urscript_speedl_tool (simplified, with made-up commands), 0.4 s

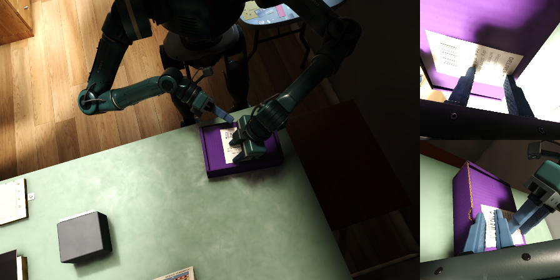R 10 856 432, 81 41 -42, 10 -81 -58, 14. L 26 870 332, -42 91 -7, 17 0 -99, 44. Base. Camera 1259, -5 92 39, 100 6 0

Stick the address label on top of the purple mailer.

right: speedl(in_tool([-0.026, 0.060, -0.109, 0.30, 0.01, 0.34]), a=5)
right: rq_move(96)
left: speedl(in_tool([-0.015, -0.031, -0.034, 0.00, 0.00, 0.00]), a=5)
left: rq_move(153)
set_base([0.000, 0.000, 0.000])
